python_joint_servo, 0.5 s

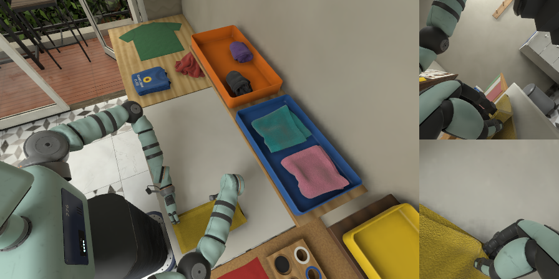R joints 77 16 -67 49 96 -86 -2, 569 -39 811, -9 -49 -87, 28 82 -49, 0, tips 17 34 103, 18 48 105, 4 45 103. L joints 68 45 -102 109 58 16 -9, 331 -32 810, 1 -57 -82, -2 82 -57, 0, tips 15 -35 104, 20 -48 105, 4 -46 104. Torso joints 244. Base. Camera 405 -198 1696, 21 46 -86, 92 -39 1
right.servo_j([1.340, 0.279, -1.170, 0.853, 1.677, -1.500, -0.032])
right.gripper.move(0.000)
right.move_thumb(0.017, 0.034, 0.103)
right.move_index(0.018, 0.048, 0.105)
right.move_middle(0.004, 0.045, 0.103)
left.servo_j([1.182, 0.794, -1.788, 1.895, 1.004, 0.271, -0.149])
left.gripper.move(0.000)
left.move_thumb(0.015, -0.035, 0.104)
left.move_index(0.020, -0.048, 0.105)
left.move_middle(0.004, -0.046, 0.104)
torso.move(0.244)
base.move(0.000, 0.000, 0.000)

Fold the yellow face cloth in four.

right.servo_j([1.347, 0.229, -1.181, 0.781, 1.658, -1.490, -0.044])
right.move_thumb(0.015, 0.052, 0.095)
right.move_index(0.016, 0.034, 0.099)
right.move_middle(0.004, 0.042, 0.102)
left.servo_j([1.181, 0.792, -1.825, 1.866, 0.944, 0.357, -0.144])
left.move_thumb(0.015, -0.053, 0.095)
left.move_index(0.017, -0.034, 0.099)
left.move_middle(0.003, -0.041, 0.102)
